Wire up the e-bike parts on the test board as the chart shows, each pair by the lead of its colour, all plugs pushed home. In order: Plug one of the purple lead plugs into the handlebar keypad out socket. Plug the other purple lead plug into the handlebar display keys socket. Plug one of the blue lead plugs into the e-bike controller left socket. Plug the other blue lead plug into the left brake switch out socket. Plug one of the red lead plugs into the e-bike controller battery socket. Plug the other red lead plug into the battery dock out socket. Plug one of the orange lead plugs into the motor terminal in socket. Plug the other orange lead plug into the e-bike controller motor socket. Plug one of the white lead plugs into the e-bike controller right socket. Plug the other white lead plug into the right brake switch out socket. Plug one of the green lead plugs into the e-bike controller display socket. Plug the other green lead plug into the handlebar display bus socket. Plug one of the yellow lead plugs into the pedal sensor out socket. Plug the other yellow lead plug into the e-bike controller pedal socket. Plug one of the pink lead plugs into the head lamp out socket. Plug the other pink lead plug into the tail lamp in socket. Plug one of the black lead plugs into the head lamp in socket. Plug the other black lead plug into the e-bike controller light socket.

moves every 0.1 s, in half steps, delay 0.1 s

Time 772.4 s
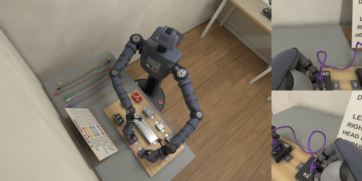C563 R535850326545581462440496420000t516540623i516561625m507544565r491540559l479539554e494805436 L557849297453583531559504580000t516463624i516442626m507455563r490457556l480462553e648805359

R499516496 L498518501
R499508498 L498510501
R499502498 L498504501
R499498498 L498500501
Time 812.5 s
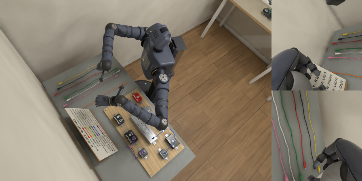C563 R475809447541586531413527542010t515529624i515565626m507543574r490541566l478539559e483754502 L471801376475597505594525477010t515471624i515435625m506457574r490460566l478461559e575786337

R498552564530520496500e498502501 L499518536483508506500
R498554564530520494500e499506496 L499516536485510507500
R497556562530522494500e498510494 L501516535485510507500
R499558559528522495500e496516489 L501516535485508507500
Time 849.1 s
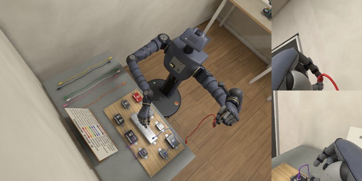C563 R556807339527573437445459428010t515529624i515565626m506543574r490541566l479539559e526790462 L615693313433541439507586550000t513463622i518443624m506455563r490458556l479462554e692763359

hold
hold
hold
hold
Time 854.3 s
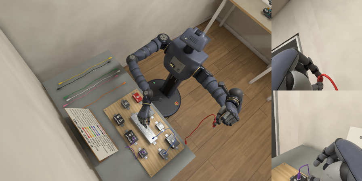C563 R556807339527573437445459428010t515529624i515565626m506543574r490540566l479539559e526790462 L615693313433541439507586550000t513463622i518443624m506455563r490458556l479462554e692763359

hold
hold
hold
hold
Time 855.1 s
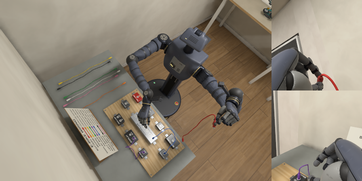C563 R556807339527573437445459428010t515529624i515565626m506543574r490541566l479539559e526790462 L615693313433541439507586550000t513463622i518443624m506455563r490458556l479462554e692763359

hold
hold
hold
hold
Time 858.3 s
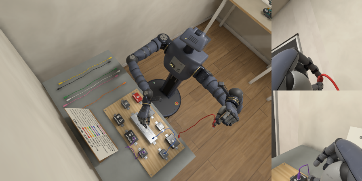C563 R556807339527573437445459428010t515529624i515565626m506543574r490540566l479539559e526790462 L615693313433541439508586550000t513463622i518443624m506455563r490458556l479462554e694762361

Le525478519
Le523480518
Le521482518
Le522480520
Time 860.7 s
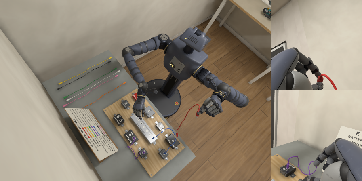C563 R546808355523578441451457424010t515529624i515565626m506543574r490541566l479539559e516786476 L595693327424535446510590543000t513463622i518443624m506455563r490458556l479462554e700748369

R463498559506496506500 L428500549493516504500
R463500559506496506500 L428500549493514504500
R465500558505496509500e480478561 L429502547493514504500e461484496
R465500558505494509500 L429502545495514504500
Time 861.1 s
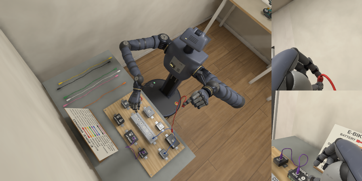C563 R538807368520581445455458421010t515529624i515565626m506543574r490541566l479539559e511783488 L579693337417530453512592538000t513463622i518443624m506455563r490458556l479462554e691746367

R465498558505494509500 L429500547495516504500
R463500559504496507500 L427500547493516504500
R465500558504496507500 L427502546493514504500e448492496
R464500556507496508500 L427502546493514504500e447490499
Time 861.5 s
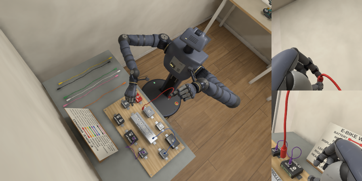C563 R531807379517584448460457419010t515529624i515565626m506543574r490541566l479539559e508779501 L566693346412526461513594533000t513463622i518443624m506455563r490458556l479462554e681743366

R465498558507496508500 L429500547493514504500
R465498558505496509500e499482561 L429500547496516506500
R463500559505496509500e502484563 L429500545496514506500
R464500556504496507500e504488562 L427500546493514504500
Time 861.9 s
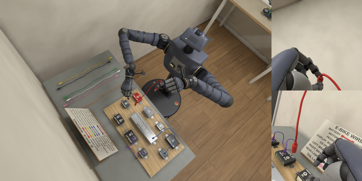C563 R522807394512587452466458416010t515529624i515565626m506543574r490541566l479539559e507776515 L548693358407521470513595527000t513463622i518443624m506455563r490458556l479462554e669742366

R463500559504496507500 L427502547493514504500
R465498558505496509500 L429502547493514504500
R465500558507496508500 L429500547493516504500e431510508
R464500556507496508500 L429500545494516506500e430510513
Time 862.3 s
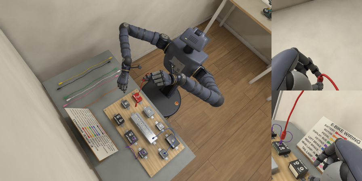C563 R514807406508589455470459414010t515529624i515565626m506543574r490541566l479539559e508775528 L532693368404517479513597520000t513463622i518443624m506455563r490458556l479462554e654743366

R465500558505496509500 L429500545496514506500e427514514
R465500558505496509500 L429502545495514504500e423518517
R465500558504496507500 L427502546493514504500e423522522
R465498558504496507500 L427500546494514506500e420524527
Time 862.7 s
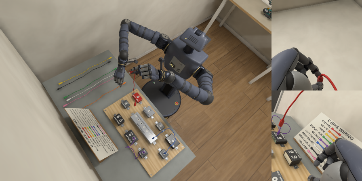C563 R506808419504591459475461411010t515529624i515565626m506543574r490541566l479539559e511776539 L516693378402514490512598515000t513463622i518443624m506455563r490458556l479462554e639745370

R462498557505496509500 L429500547494514506500
R463500559505496509500 L429500547495514504500
R465500558505496509500 L429500545495514504500
R464500556505496509500 L429498545494514506500
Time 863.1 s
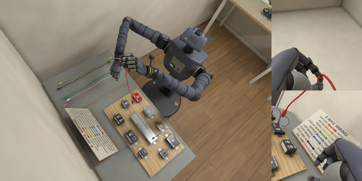C563 R498808432500592462480462409010t515529624i515565626m506543574r490541566l479539559e515779549 L501693389401511499511599509000t513463622i518443624m506455563r490458556l479462554e622750377

R468500551506496506500 L437500540494512506500
R474500542504496505500 L448502532495510504500
R483500531504498505500 L463500523497508503500
R490500520 L476500516499506503500
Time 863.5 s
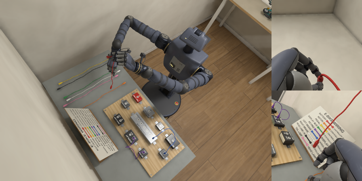C563 R492808441496593464484464408010t515529624i515565626m506543574r490541566l479539559e518781556 L489693396401508507508600504000t513463622i518443624m506455563r490458556l479462554e605756391

R495498510 L490502508
hold
hold
hold
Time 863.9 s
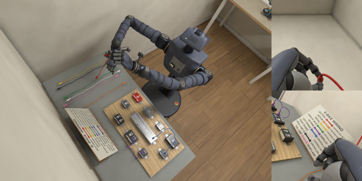C563 R491808444495594465485465408010t515529624i515565626m506543574r490541566l479539559e519782558 L485694399401507510508600504000t513463622i518443624m506455563r490458556l479462554e601757397

hold
hold
L501498502
hold
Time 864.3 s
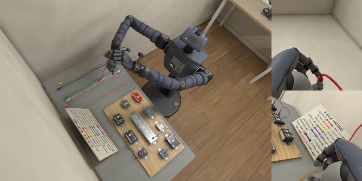C563 R491808444495594465485465408010t515529624i515565626m506543574r490541566l479539559e519782558 L485694399401507510508600504000t513463622i518443624m506455563r490458556l479462554e601757397

L502498499
L502498499
hold
hold
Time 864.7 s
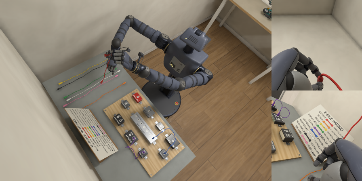C563 R491808444495594465485465408010t515529624i515565626m506543574r490541566l479539559e519782558 L485693399401507510507600504000t513463622i518443624m506455563r490458556l479462554e601757397

B503500498
B512500490
B527499478
L491504497 B542499466
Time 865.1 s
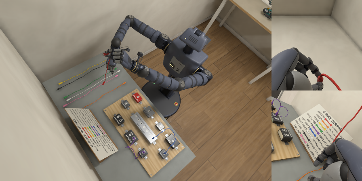C563 R489807445495594465484465408010t515529624i515565626m506543574r490541566l479539559e518782558 L484693400401507511507600503000t513463622i518443624m506455563r490458556l479462554e599757396

R489506497 B552498459
B556498455
B554498456
L506496506 B546498462
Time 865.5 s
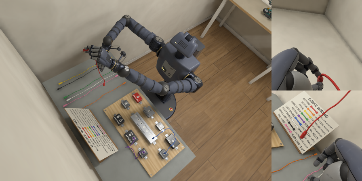C563 R469808448491594466473465410010t515529624i515565626m506543574r490541566l479539559e512782558 L458694404403507522508600503000t513463622i518443624m506455563r490458556l479462554e573757388

B534499472
R507496502 L509496503 B518499486
R508496497 L512494498
L514494497
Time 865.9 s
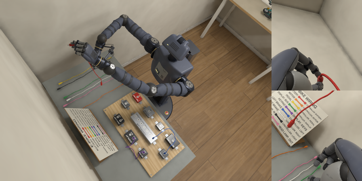C563 R455808453489594467465465413010t515529624i515565626m506543574r490541566l479539559e508782559 L439694411405508530509600502000t513463622i518443624m506455563r490458556l479462554e554757384

hold
L500500500
hold
hold
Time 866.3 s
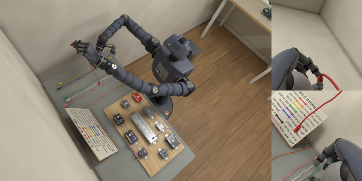C563 R456808453488594467466465413010t515529624i515565626m506543574r490541566l479539559e507782559 L441693410405507530508600502000t513463622i518443624m506455563r490458556l479462554e554757384

hold
hold
hold
B500500500
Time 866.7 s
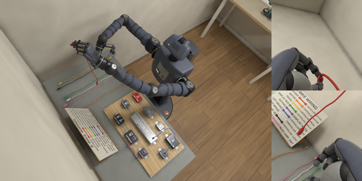C563 R456808453488594467466465413010t515529624i515565626m506543574r490541566l479539559e507782559 L442693410405507530508600502000t513463622i518443624m506455563r490458556l479462554e554757384

hold
hold
hold
hold
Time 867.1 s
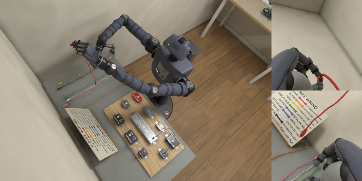C563 R456808453488594467466465413010t515529624i515565626m506543574r490541566l479539559e507782559 L441693410405507530508600502000t513463622i518443624m506455563r490458556l479462554e554757384

hold
hold
hold
hold
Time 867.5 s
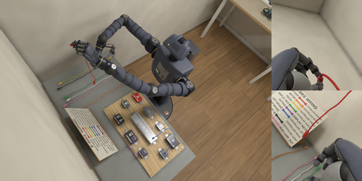C563 R456808453488594467466465413010t515529624i515565626m506543574r490541566l479539559e507782559 L441693410405507530508600502000t513463622i518443624m506455563r490458556l479462554e554757384

hold
hold
hold
hold
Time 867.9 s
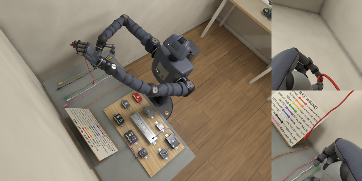C563 R456808453488594467466465413010t515529624i515565626m506543574r490541566l479539559e507782559 L441693410405507530508600502000t513463622i518443624m506455563r490458556l479462554e554757384

hold
hold
hold
hold
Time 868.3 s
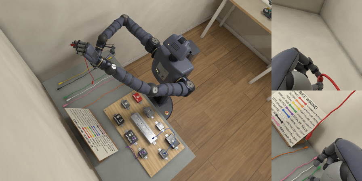C563 R456808453488594467466465413010t515529624i515565626m506543574r490541566l479539559e507782559 L441693410405507530508600502000t513463622i518443624m506455563r490458556l479462554e554757384

hold
hold
hold
hold
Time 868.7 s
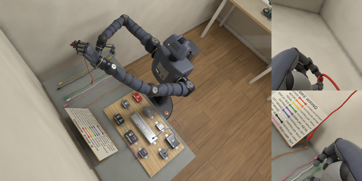C563 R456808453488594467466465413010t515529624i515565626m506543574r490541566l479539559e507782559 L441693410405507530508600502000t513463622i518443624m506455563r490458556l479462554e554757384

hold
hold
hold
hold
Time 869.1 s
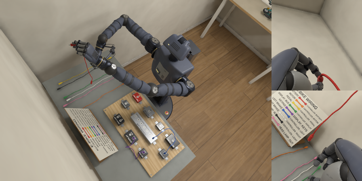C563 R456808453488594467466465413010t515529624i515565626m506543574r490541566l479539559e507782559 L441693410405507530508600502000t513463622i518443624m506455563r490458556l479462554e554757384

hold
R499502498501498504500 L502518499
R496504495501494508500 L502540499
R493508492502490512500 L499562498
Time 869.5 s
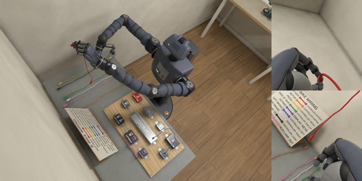C563 R456808453487594467467465412010t515529624i515565626m506543574r490541566l479539559e507782559 L442696411405507530508600502000t513463622i518443624m506455563r490458556l479462554e554758382

R492508488503490514500 L499576496
R492510488503490516500 L500582500501500497500
R492510490503488516500 L500582500503500495500
R493508492501488516500 L503580501504500492500e509548465
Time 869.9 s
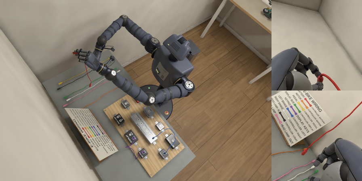C563 R453810451479593468478464409010t515529624i515565626m506543574r490541566l479539559e506782557 L441712410405508530509600503000t513463622i518443624m506455563r490458556l479462554e553772374

R491508492501488516500 L501580502505498490500e515530463
R491510491503488516500 L500580500506498485500
R492510490503490516500 L503580501507498483500
R492510490503490516500 L513576506509496482500
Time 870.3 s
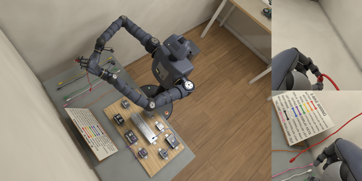C563 R451812449472590467491464407010t515529624i515565626m506543574r490541566l479539559e505782556 L441730410405515529518598507000t513463622i518443624m506455563r490458556l479462554e555780367

R492510490501488516500 L524570515508496480500
R493510492501488516500 L538560525508498480500e524488465
R493510492503488516500 L551552532508498480500
R492508490503488516500 L556548534510496480500
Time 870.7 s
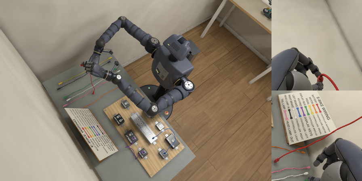C563 R449814447464587466503465406010t515529624i515565626m506543574r490541566l479539559e503783554 L448745414408526528530594514000t513463622i518443624m506455563r490458556l479462554e560782360

R492508490503488516500 L558546533509496478500
R491510491501490516500 L558546533508496478500e518488479
R491510492501490516500 L558544535508498480500e511490488
R491510492503488516500 L558542535508498480500e506494494
